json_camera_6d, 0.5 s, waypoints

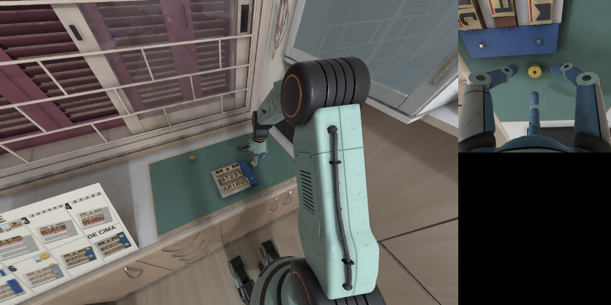R 132 36 795, 0 66 75, 16 -74 65, 62, tips 0 -39 147, 34 19 147, -34 19 147. Base. Camera 685, 0 -66 -75
{"arm": {"position": [0.132, 0.036, 0.795], "rotation": [-0.987, -0.121, 0.106, 0.161, -0.742, 0.651], "gripper": 0.062, "thumb": [0.000, -0.039, 0.147], "index": [0.034, 0.019, 0.147], "middle": [-0.034, 0.019, 0.147]}, "base": [0.000, 0.000, 0.000]}

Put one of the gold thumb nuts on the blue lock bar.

{"arm": {"position": [0.130, 0.053, 0.814], "rotation": [-0.937, -0.264, 0.230, 0.350, -0.705, 0.617], "gripper": 0.045, "thumb": [0.000, -0.027, 0.147], "index": [0.025, 0.014, 0.147], "middle": [-0.024, 0.014, 0.147]}, "base": [0.000, 0.000, 0.000]}
